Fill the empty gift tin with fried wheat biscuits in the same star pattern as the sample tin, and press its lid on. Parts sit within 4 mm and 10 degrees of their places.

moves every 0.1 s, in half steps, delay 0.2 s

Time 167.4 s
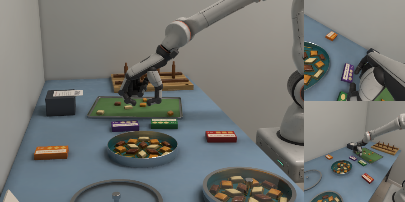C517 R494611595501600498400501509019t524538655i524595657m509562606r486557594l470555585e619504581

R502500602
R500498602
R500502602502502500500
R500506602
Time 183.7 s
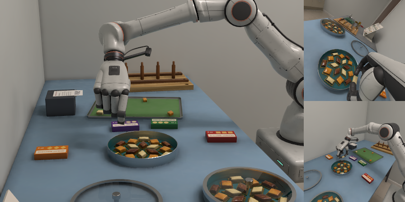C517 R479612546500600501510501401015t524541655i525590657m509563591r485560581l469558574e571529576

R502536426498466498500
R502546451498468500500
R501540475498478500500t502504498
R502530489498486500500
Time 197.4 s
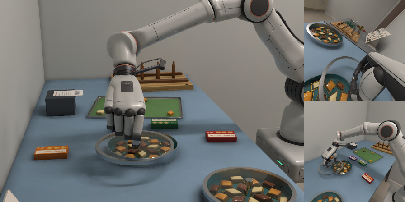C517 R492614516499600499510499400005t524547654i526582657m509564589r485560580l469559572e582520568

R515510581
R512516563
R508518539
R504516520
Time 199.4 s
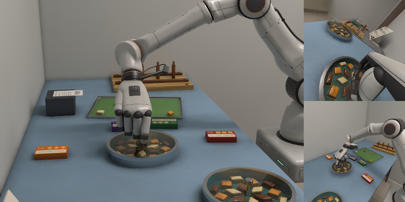C517 R495624535501600498511498401006t524546653i526581655m509564589r486561579l469559572e581520574

R503532503
R503528503
R503518503
R503508503
R503500503
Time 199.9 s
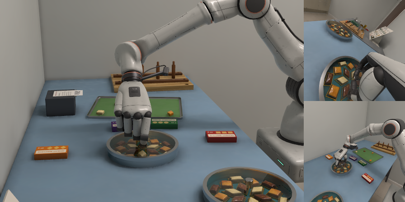C517 R495624535500600499510498401006t525546652i526581654m509564589r486561579l469559572e581520574

R503494503
hold
R502498502
Ri501493497
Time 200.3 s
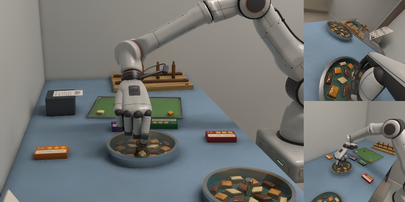C517 R496623535501600499511499401006t524546654i526582657m509564589r486561579l469559572e581520574

hold
Rt500505498i501494497
R502496502t501504498i501495498
R502494502t501503499i501496499m500500501r500500501l501500501
R500492502t501502499i501497499m500499503r500499503l501499503
R500490502t500502499m500499505r500499504l501498504
Rt500502499i500497498m500499506r500498505l501498504
R502492502i500497498m500499505r500499504l501499504
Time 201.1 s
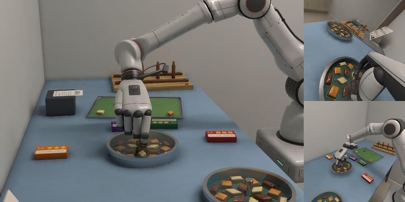C517 R496623536501600499511499401007t525545655i526583657m509563591r486560581l469558574e582520574

Rt500501499m500499505r500499504l501499503
Rr500499503l501499503
Rt500501500i500498499
Ri500499500m500500499r500500499l500501499
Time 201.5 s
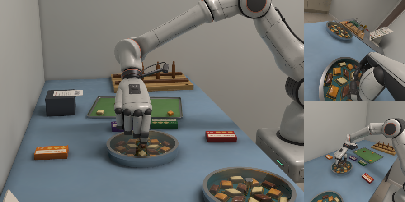C517 R496622536501600499511499401006t524545655i525583658m509562598r486558587l470556579e582520575

R502492502t500499500i500501500m500500498r500501498l500501498
R502484502i500501500
R502472502t500498500i500502500
R502454502t500497500i500503500
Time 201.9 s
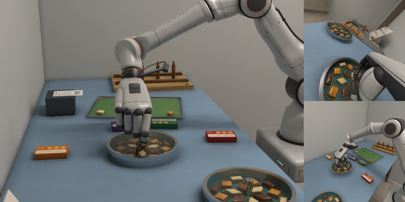C517 R496621536501600499511499401007t524544655i525584658m509562597r486559586l469557578e582519575

R502438502t500495500i499507499m500500502r500499502l500499502
R507422503t499490501i498511499m500500505r500500503
R511416504t499490500i498512499m500500507r500500503l500500504
R518416506t499494499r500500503l501500502
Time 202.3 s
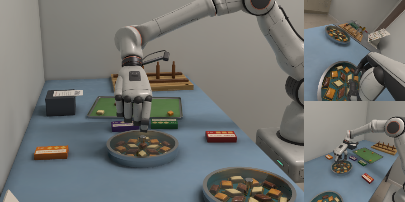C517 R496610536500600499511499401014t524541655i525589657m509562598r486558587l469556579e585517575

R524424509m500500503r500500503l501500502
R539448510m500500502r500500503l501500502
R548476514r500499502l500500502
R541494511r500499502l500500502
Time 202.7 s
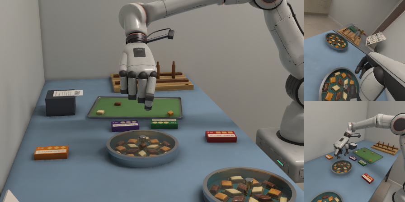C517 R502593537500600499511499401027t523533654i523600657m509561605r486558592l470556582e594512576

R528498508
R513502505t500501501
hold
R502500502
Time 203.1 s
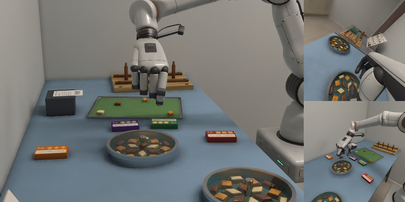C517 R508592539500600499511499401027t523533654i523600657m509561605r486557593l470556584e600509576

hold
hold
hold
hold
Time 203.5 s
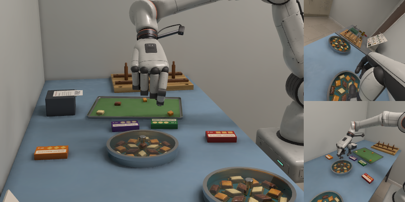C517 R508592539501600499511499401026t523534655i523600657m509561605r486557593l470556584e600509576

hold
hold
hold
hold
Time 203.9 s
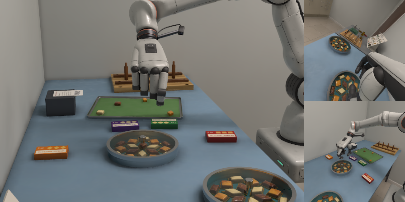C517 R508592539501600499511499401026t523534655i523600657m509561605r486557593l470556584e600509576

hold
hold
hold
hold
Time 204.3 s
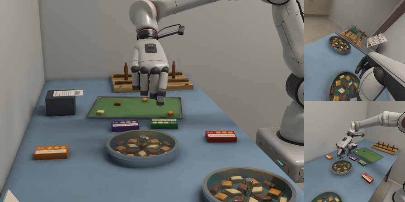C517 R508592539501600499511499401026t523534655i523600657m509561605r486557593l470556584e600509576

done
